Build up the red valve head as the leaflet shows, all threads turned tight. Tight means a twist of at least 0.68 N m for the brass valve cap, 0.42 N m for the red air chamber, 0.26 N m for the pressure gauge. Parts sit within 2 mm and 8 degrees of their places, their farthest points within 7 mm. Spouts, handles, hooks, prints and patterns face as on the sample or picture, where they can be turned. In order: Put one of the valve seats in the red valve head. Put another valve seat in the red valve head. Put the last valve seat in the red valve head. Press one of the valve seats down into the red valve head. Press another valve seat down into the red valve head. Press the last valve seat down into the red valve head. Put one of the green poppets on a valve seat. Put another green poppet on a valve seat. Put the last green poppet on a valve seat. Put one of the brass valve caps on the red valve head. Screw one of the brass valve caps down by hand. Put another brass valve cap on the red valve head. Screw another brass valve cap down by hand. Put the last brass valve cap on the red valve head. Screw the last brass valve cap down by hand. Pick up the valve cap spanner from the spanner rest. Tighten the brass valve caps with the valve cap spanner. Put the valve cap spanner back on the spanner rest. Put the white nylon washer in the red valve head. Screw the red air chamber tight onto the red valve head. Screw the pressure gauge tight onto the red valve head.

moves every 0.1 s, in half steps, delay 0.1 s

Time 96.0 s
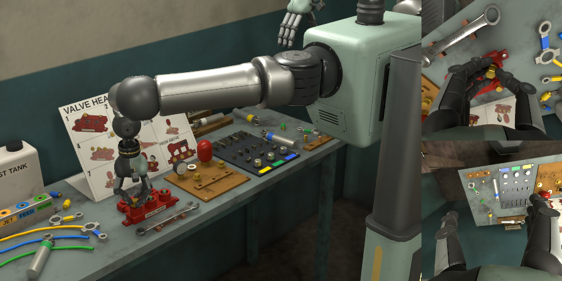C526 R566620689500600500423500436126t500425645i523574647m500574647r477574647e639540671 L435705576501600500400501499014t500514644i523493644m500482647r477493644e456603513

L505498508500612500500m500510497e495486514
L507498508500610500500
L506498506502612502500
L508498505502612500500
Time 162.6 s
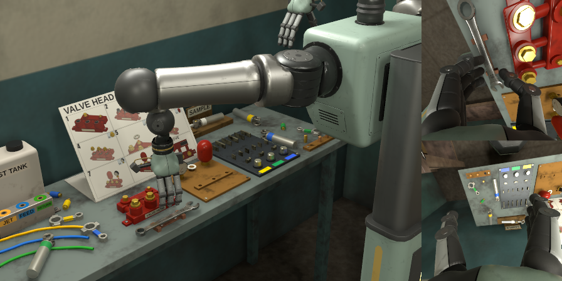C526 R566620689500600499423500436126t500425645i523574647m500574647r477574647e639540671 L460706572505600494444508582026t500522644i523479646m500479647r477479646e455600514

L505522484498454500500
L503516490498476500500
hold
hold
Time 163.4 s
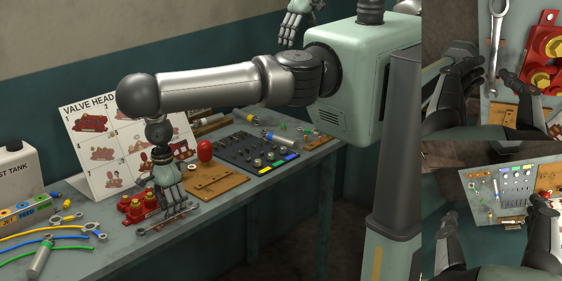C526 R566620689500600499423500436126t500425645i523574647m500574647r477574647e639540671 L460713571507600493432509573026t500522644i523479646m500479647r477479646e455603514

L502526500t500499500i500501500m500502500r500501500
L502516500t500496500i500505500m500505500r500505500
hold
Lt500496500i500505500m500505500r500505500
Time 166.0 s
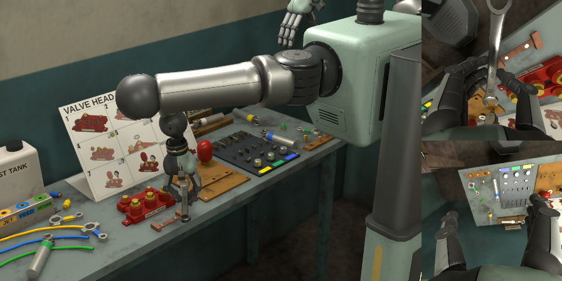C526 R566620689500600499423500436126t500425645i523574647m500574647r477574647e639539671 L473704579509600502404509475013t500517644i523486646m500486646r477486646e456603513

L546480525502402500500e493494519
L546484525502404500500e494498526
L544492523500408500500e492504535
L531510516500430498500e496510534
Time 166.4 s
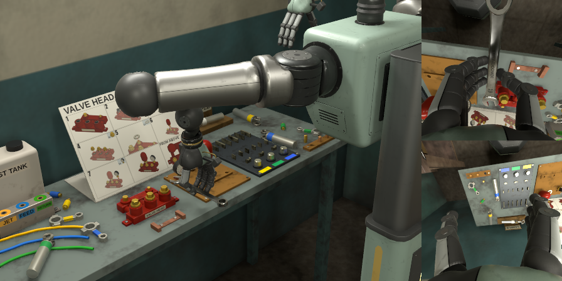C526 R566620689500600499423500436126t500425645i523574647m500574647r477574647e639539670 L483701585505600507444509417013t500517644i523486646m500486646r477486646e454602519

L519524509500460498500
L508520503502482500500
L504506500502494500500
hold
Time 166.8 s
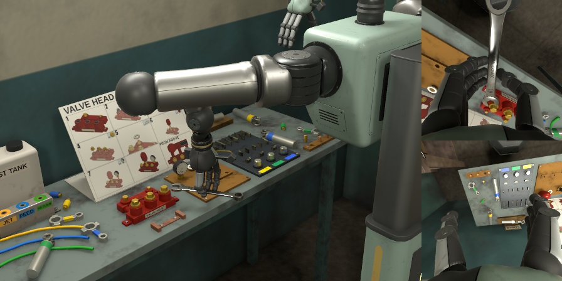C526 R566620689500600499423500436126t500425645i523574647m500574647r477574647e639539670 L486705587504600508469509405013t500517644i523486646m500486646r477486646e454604521

hold
L488498501500502500500
L474498502500504502500
L472498500
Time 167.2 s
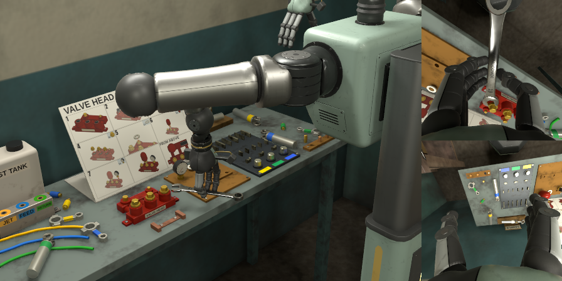C526 R566620689500600499423500436126t500425645i523574647m500574647r477574647e639539670 L483705587504600508467509406013t500517644i523486646m500486646r477486646e454604520

L476498500500502500500
L480498499
L482496501
L490496501
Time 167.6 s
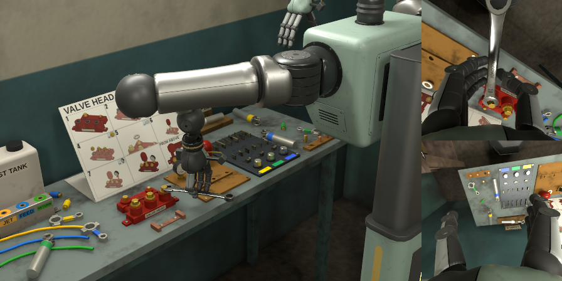C526 R566620689500600499423500436126t500425645i523574647m500574647r477574647e639539670 L479705587504600508467509406013t500517644i523486646m500486646r477486646e454604518

hold
hold
hold
L497498490500514502500
L492498478500526502500
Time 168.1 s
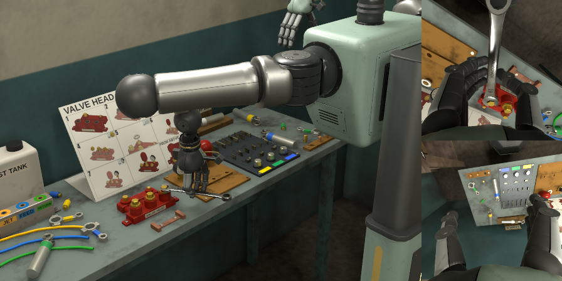C526 R566620689500600499423500436126t500425645i523574647m500574647r477574647e639539670 L477705587504600508463509408013t500517644i523486646m500486646r477486646e455604517

L490496473500532500500
L488496475500534500500
L486498477498532500500
L486498477498532500500
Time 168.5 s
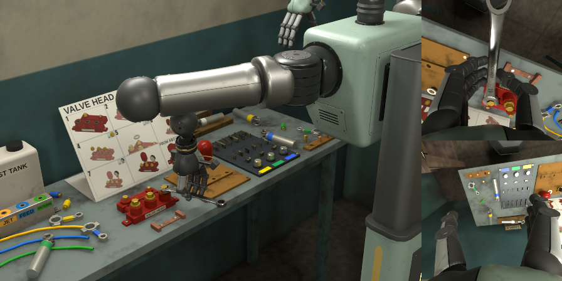C526 R566620689500600499423500436126t500425645i523574647m500574647r477574647e639539670 L475705581506600507442509419013t500517644i523486646m500486646r477486646e456604512

L485498479500532500500
L487498481500530500500
L491496487500518502500
hold
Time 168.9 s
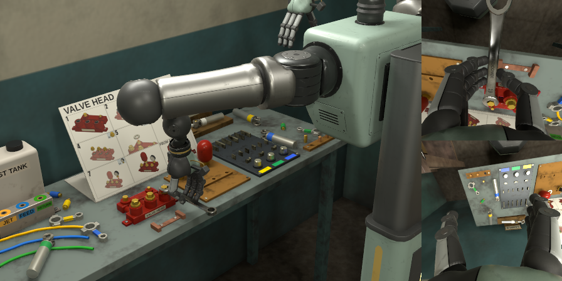C526 R566620689500600499423500436126t500425645i523574647m500574647r477574647e639539670 L472705578507600506427509432013t500517644i523486646m500486646r477486646e457604508

L502498500500502500500
hold
hold
L498496494500506500500
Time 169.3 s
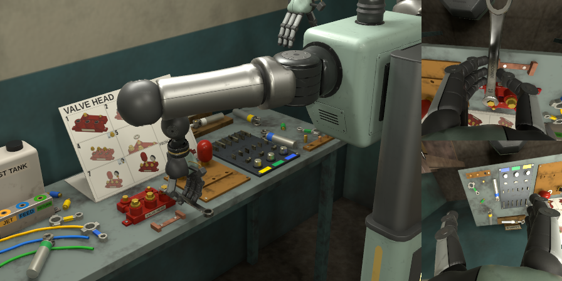C526 R566620689500600499423500436126t500425645i523574647m500574647r477574647e639539670 L472705578507600506426509433013t500517644i523486646m500486646r477486646e457604508

L493496490500516500500
L489498489500520500500
L491498489500518500500e498492500
L495498492
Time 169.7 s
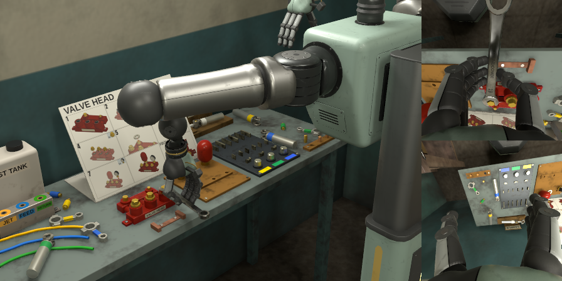C526 R566620689500600499423500436126t500425645i523574647m500574647r477574647e639539670 L470705576508600505419509442013t500517644i523486646m500486646r477485646e458603506

L500496498500504500500
hold
hold
L493498492500512502500
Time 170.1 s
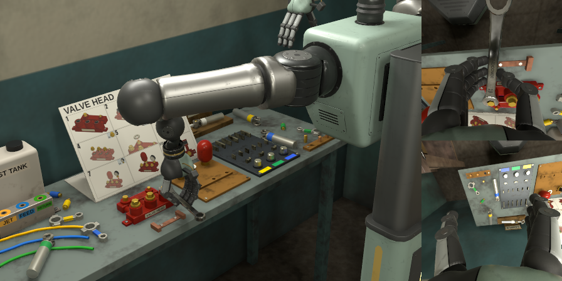C526 R566620689500600499423500436126t500425645i523574647m500574647r477574647e639539670 L469705575508600505417510445013t500517644i523486646m500486646r477486646e458603506

L485498489500522502500
L489496491500516500500
hold
hold
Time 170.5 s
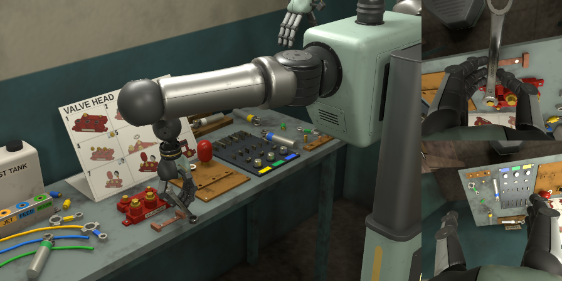C526 R566620689500600499423500436126t500425645i523574647m500574647r477574647e639539670 L467705574508600504412509454013t500517644i523486646m500486646r477485646e458603505

L504498500
hold
hold
L506496502500496500500
